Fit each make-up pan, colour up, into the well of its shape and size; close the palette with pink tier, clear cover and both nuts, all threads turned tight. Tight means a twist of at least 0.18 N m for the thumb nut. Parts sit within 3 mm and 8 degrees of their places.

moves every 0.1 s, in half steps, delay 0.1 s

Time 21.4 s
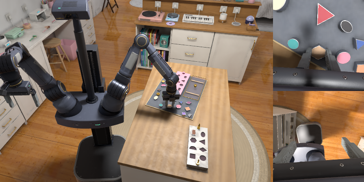C541 R361679431500600500400500498110e335648499 L549773523500600500600500509033e500661554

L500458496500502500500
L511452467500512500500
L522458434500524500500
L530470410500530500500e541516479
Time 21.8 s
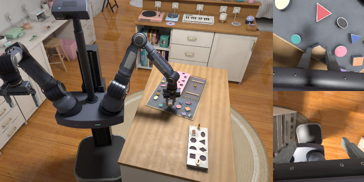C541 R361679431500600500400500498110e335648499 L551765518500600500600500503034e499659550

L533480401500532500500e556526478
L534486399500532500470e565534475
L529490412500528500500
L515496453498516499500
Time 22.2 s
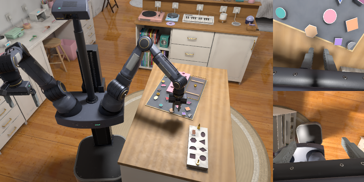C541 R361679431500600500400500498110e335648499 L558761497500600500598500480023e511665545

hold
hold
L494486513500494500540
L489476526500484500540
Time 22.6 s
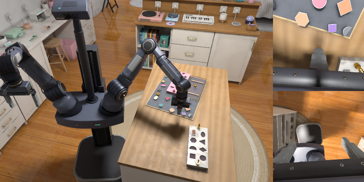C541 R361679431500600500400500498110e335648499 L560761494500600500597500476000e512665545

L478480550500474500540
L471496569500466500540
L471518576500462500529
L474534569500464500500
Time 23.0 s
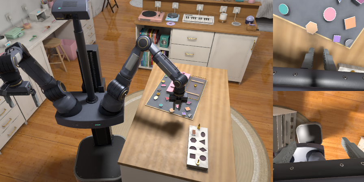C541 R361679431500600500400500498110e335648499 L554760507500600500600500500043e501658546

L483538543500474500500
L490534524500484500500
L497518508500494500500
L498506503500498500500
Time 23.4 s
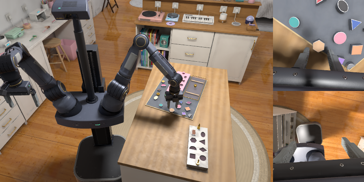C541 R361679431500600500400500498110e335648499 L552766513500600500599500513043e501659547

hold
hold
L499516502500498500500e512510507
L497530501500496500500e522518509
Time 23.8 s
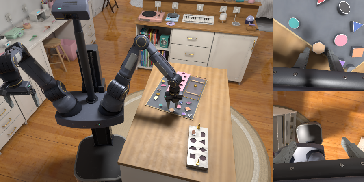C541 R361679431500600500400500498110e335648499 L552767513500600500599500514043e502660548

L498532499
L500522500
hold
L497502501
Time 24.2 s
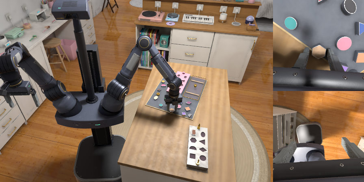C541 R361679431500600500400500498110e335647499 L552773513500600500599500516043e505662549

hold
L499498502500500500460
L499498502500500500460
L500498500500500500460
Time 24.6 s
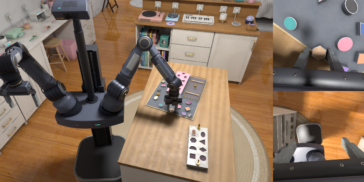C541 R361679431500600500400500498110e335647499 L552773513500600500599500516040e505662549

L500498500500500500460
hold
hold
L499488502
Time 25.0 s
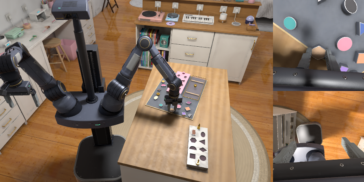C541 R361679431500600500400500498110e335647499 L552773513500600500599500516033e506662549

L499466502
L502452485500506500500
L514454455500520500500
L524464430500530500500
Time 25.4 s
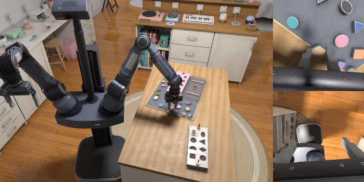C541 R361679431500600500400500498110e335647499 L553766511500600500599500512033e503659546

L529476419500534500500
L528484416500534500500
L529488415498534499500
L530492410498536499500
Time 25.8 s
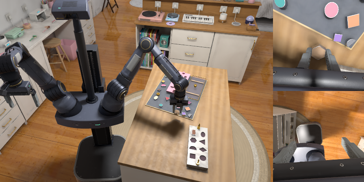C541 R361679431500600500400500498110e335647499 L559761493500600500599500487033e514666542

L530494413498536499500
L530494410500534500500
L530496413501534498500
L529500415499534497500
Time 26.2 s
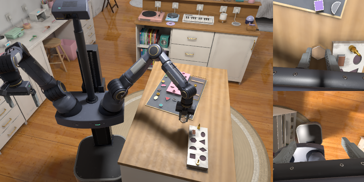C541 R362679431500600500400500498110e335647499 L566760475499600500593501462033e526676534

L529502412498534499500
L528506416498534499500
L526510420498532499500
L521514440501524498500
